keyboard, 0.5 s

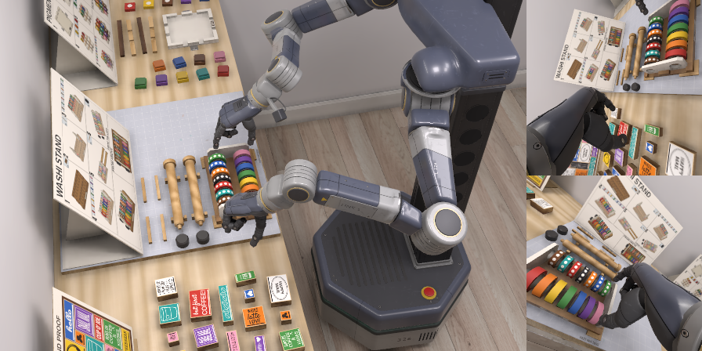R -99 1367 1257, -10 99 -2, -98 -10 -19, 50, tips 15 3 125, 17 92 126, 7 44 89, -10 40 66, -22 39 60. L -72 1314 933, -19 94 -29, 84 0 -55, 34, tips 15 -13 124, 15 -80 126, 6 -44 74, -10 -40 66, -21 -39 60. Base. Camera 1476, -1 77 64, 100 2 0

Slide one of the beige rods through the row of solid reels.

R> z46 thumb 0 -9 -2 index 4 7 -2 middle 2 47 18 L> x1
